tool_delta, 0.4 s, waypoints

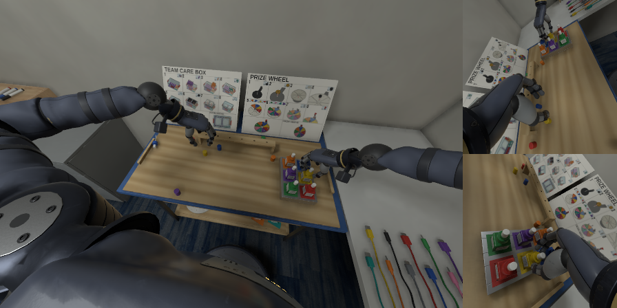R 312 527 317, 1 100 0, -60 1 80, 30, tips 15 24 124, 24 69 125, 7 69 125, -10 40 66, -21 40 60. L -110 432 385, 0 100 0, -98 0 -21, 34, tips 15 -22 125, 23 -71 125, 6 -71 126, -10 -40 66, -22 -39 60. Base. Head 23 53. Camera 624, 0 79 61, 100 0 0

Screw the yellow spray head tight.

R500498500500500480500t500500500i500499500m500499500r500500499l500500500 L500500500500500500499t500499500m500501500r500500499l500500500 B500500500
